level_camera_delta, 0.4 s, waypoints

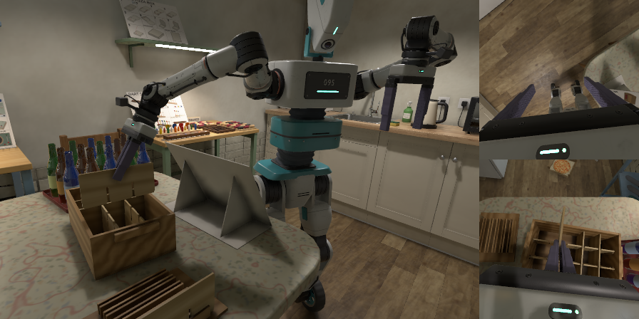R -341 287 761, -38 87 -32, -64 0 77, 4. L 477 121 813, 0 100 0, -92 0 -40, 128. Base. Camera 1250, 1 28 96, 100 -4 0

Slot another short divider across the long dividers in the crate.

R482502528501502500496 L500500500 B500500500
